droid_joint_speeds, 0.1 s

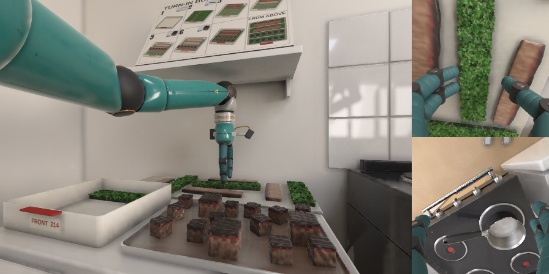R joints 133 76 -61 106 125 -115 -19, 390 -205 1169, 0 0 -100, 0 100 0, 126, tips 0 -75 146, 12 74 147, -12 74 147. L joints 89 68 -49 57 -98 99 -137, 608 446 898, -1 -2 -100, -82 -58 2, 54, tips 0 36 146, 12 -35 146, -12 -35 146. Torso joints 406. Base. Head 46 0. Camera 162 65 1007, 70 72 0, 72 -70 0

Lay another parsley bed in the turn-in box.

[0.00, 0.00, 0.00, 0.00, 0.00, 0.00, 0.00, 0.00, 0.000, 0.000, 0.000, 0.000, 0.000, 0.000, 0.000, 0.000, 0.000, 0.01, 0.00, -0.01, -0.01, 0.00, 0.00, 0.00, 0.56, 0.000, 0.000, 0.000, 0.000, 0.000, 0.000, 0.000, 0.000, 0.000, 0.000, 0.000, 0.000, 0.00, 0.00, 0.00]
